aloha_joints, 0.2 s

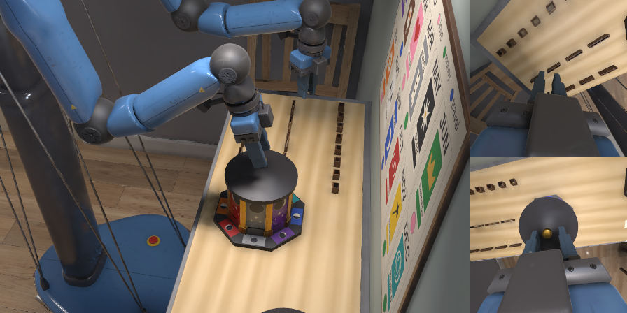R joints -4 8 118 -1 -110 3, 509 -186 214, 28 1 -96, 1 -100 0, 40. L joints -9 26 81 0 -107 -36, 581 139 148, 0 0 -100, -71 -71 0, 18. Torso joints 840. Base. Camera 609 -1004 989, -13 71 -69, 98 18 0
[-0.153, 0.453, 1.415, 0.000, -1.866, -0.634, 0.19, -0.077, 0.144, 2.059, -0.018, -1.917, 0.058, 0.42, 0.840, 0.000, 0.000, 0.000]

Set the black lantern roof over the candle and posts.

[-0.155, 0.451, 1.419, -0.001, -1.868, -0.632, 0.19, 0.031, 0.120, 2.161, 0.009, -1.962, -0.027, 0.42, 0.840, 0.000, 0.000, 0.000]
